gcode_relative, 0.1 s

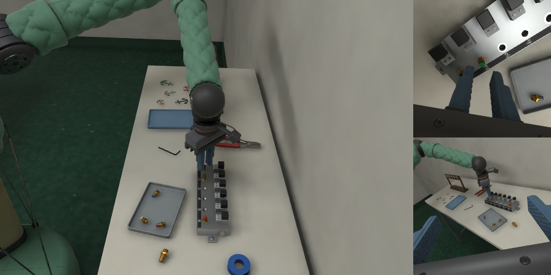R 649 -92 1227, -5 98 -19, 100 3 -9, 110. L 599 511 891, 2 0 -100, -3 -100 0, 22. Camera 1085 -33 1563, -52 58 -62, 72 69 5

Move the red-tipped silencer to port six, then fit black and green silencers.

T1 G91 G1 X0.0 Y-0.2 Z0.0
T2 G91 G1 X-0.3 Y-0.5 Z16.1 A0.2 B-2.4 C6.0 S21.8
